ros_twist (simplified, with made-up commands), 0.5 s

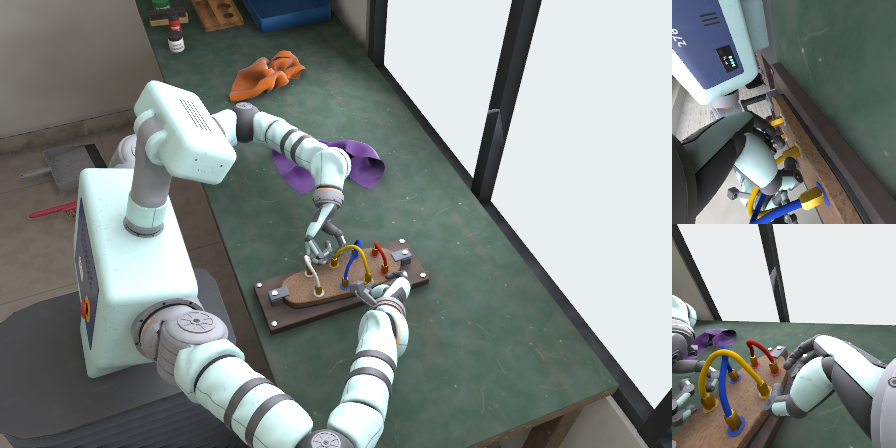R 516 -140 76, -13 82 -56, 99 15 0, 14, tips 14 21 90, 14 58 92, 6 36 62. L 460 -46 57, 22 -80 -56, 96 27 0, 10, tips 15 -23 90, 14 -56 92, 5 -37 62. Base. Camera 149 -820 1084, 25 62 -74, 93 -38 0

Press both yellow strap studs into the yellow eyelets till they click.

right_twist: {linear: {x: -0.001, y: 0.001, z: 0.001}, angular: {x: 0.00, y: 0.00, z: 0.00}}
right_gripper: {position: 0.014}
right_thumb: {thumb_x: 0.000, thumb_y: 0.000, thumb_z: 0.000}
right_index: {index_x: 0.000, index_y: 0.000, index_z: 0.000}
right_middle: {middle_x: 0.000, middle_y: 0.000, middle_z: 0.000}
left_twist: {linear: {x: -0.015, y: 0.052, z: 0.056}, angular: {x: 0.00, y: 0.00, z: 0.00}}
left_gripper: {position: 0.015}
left_thumb: {thumb_x: -0.001, thumb_y: 0.006, thumb_z: -0.001}
left_index: {index_x: 0.002, index_y: -0.004, index_z: 0.000}
left_middle: {middle_x: 0.000, middle_y: 0.000, middle_z: 0.000}
cmd_vel: {linear: {x: 0.000, y: 0.000}, angular: {z: 0.000}}
